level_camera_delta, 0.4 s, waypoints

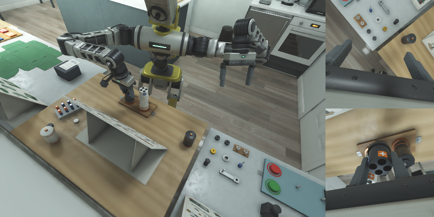R -134 552 570, 16 98 9, -83 8 56, 44. L 335 400 509, 7 88 -47, -99 0 -16, 110. Base. Camera 704, 5 75 66, 100 -7 0

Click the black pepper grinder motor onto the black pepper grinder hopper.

R480487579499530497492 L500500500501501500500 B500500500
